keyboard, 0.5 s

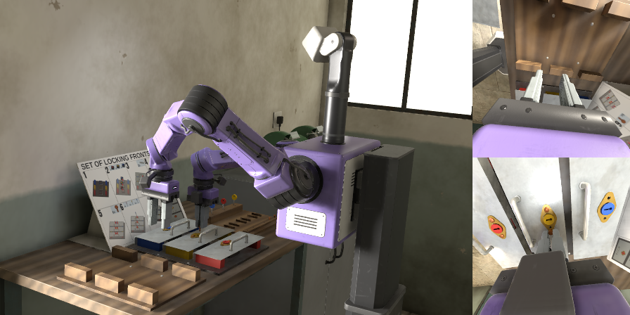R -80 598 1921, 0 100 0, -86 0 51, 8. L -185 509 1626, 0 100 0, -85 0 52, 36. Base. Camera 667, 1 19 98, 100 -6 0

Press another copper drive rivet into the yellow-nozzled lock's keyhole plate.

R> d1 f11 x8
